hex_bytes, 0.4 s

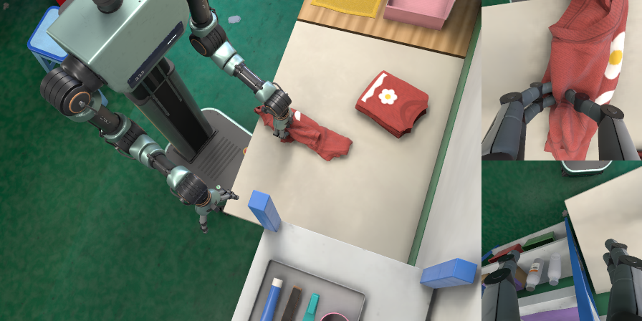R -313 1471 287, 14 98 -11, 64 0 77, 126, tips 0 -75 146, 12 74 147, -12 74 147. L -97 1660 639, 5 100 -2, 50 -1 87, 12, tips 0 13 141, 12 -16 144, -12 -16 144. Base. Camera 1695, -15 94 30, 99 16 0

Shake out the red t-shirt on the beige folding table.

800800800800800800000800800800800800800800800800800800800800800800C4880088C82780079C8298007A0828800800800
